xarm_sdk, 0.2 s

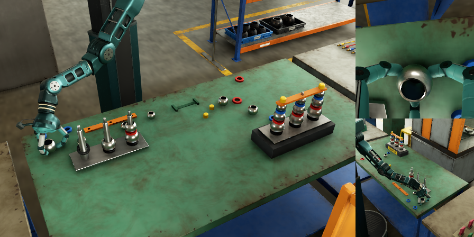R 112 -618 828, 5 -17 -98, -50 85 -17, 47, tips 0 -32 144, 28 16 139, -27 16 138. Base. Camera 1148 -1167 1806, -47 63 -62, 80 60 0
arm.set_servo_cartesian([112.4, -618.5, 828.5, -170.3, -2.7, -149.9])
arm.set_gripper_position(272)
arm.move_thumb(0.0, -32.0, 143.8)
arm.move_index(27.9, 16.1, 138.9)
arm.move_middle(-27.4, 15.8, 138.5)
base.move(0.0, 0.0, 0.0)

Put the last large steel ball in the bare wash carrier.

arm.set_servo_cartesian([113.0, -619.1, 842.3, -170.3, -2.7, -150.0])
arm.set_gripper_position(186)
arm.move_thumb(0.0, -25.8, 141.6)
arm.move_index(15.3, 8.9, 133.1)
arm.move_middle(-14.9, 8.7, 132.8)
base.move(-0.1, 0.0, 0.0)
